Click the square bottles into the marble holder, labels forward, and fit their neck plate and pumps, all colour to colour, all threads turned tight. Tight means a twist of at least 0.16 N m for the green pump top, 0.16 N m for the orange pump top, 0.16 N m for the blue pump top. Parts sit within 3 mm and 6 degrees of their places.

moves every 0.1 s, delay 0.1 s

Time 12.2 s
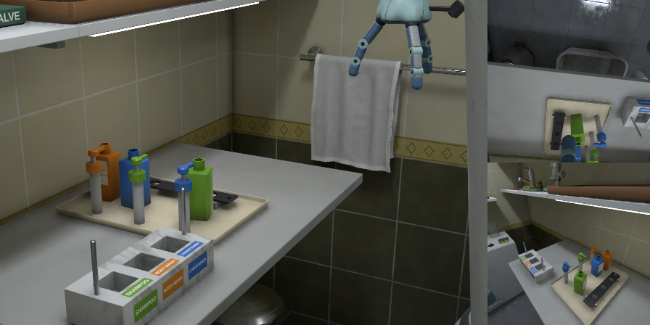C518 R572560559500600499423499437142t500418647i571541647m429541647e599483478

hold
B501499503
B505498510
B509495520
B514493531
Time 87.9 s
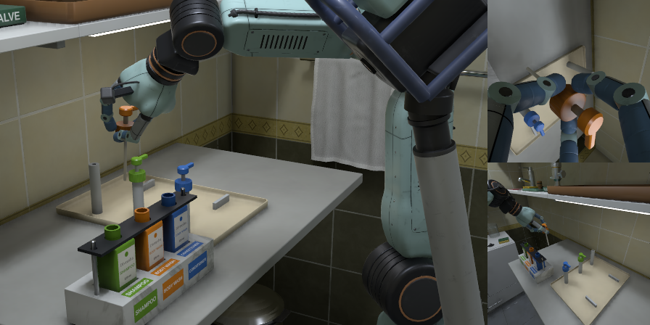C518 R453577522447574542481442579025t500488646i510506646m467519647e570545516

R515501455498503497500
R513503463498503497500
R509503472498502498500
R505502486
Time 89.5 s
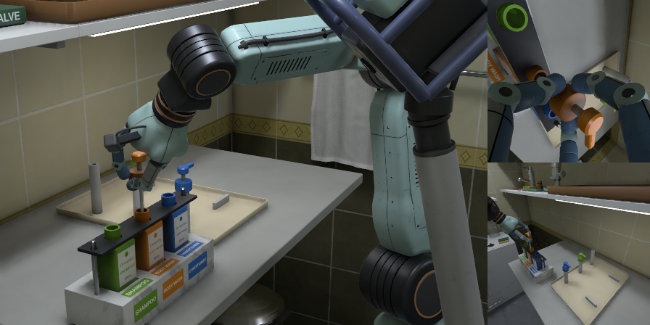C518 R461592502455579541481446582025t500488646i510506646m467519647e564546521

R500521500
R500516500
R500509500
hold
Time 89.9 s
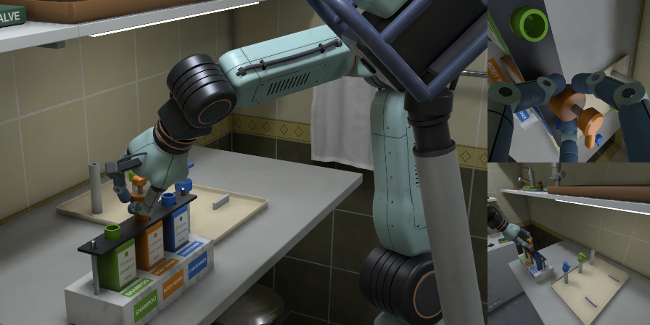C518 R461600502455579541481446582025t500488646i510506646m467519647e564546521

hold
hold
R500501500500499501500
R500503500499499502500
R501504500
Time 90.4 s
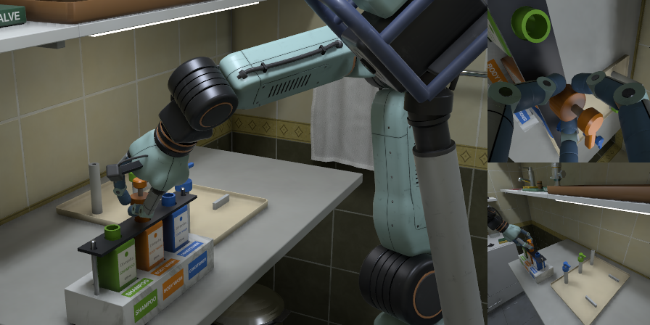C518 R461601502454579541481446582025t500488646i510506646m467519647e564546521

R500505501
R500506500
R500507500
R500505500
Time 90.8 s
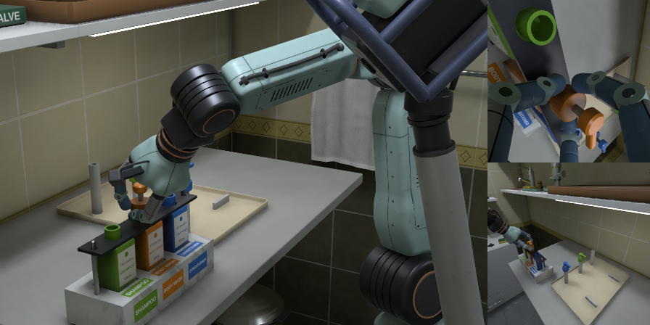C518 R461603502453579540481446582025t500488646i510506646m468520647e565546521

R500504500
R500503500t500500501i499500500
Rt500500501
Rt500501501i498498500
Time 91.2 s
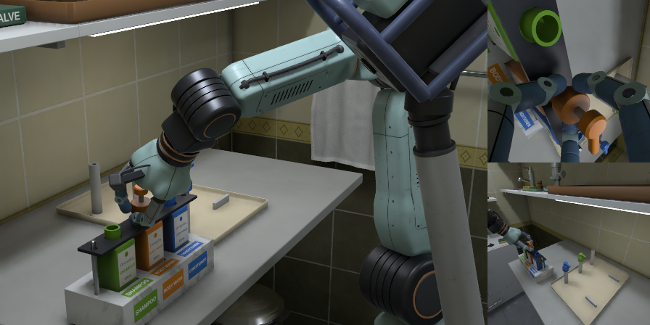C518 R461604502453579540481446582025t500489646i511506646m468521647e565546521

Rt500501501
R499501501
R498501502495500499500t500499500
R498501503491500497500
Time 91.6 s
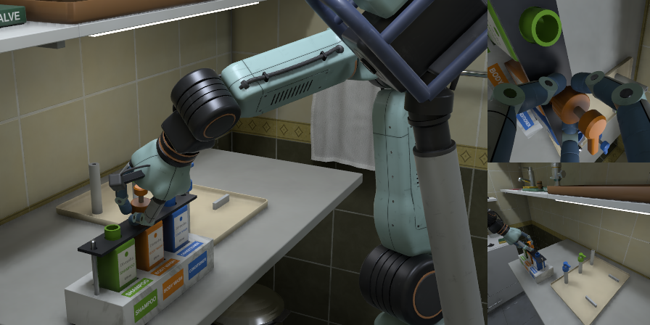C518 R461604502453579540481447583024t500489647i510505647m468520647e565546521

R498500502494500498500t500498499i500501499
Ri501503500
R500500498t500499499
Ri501501500
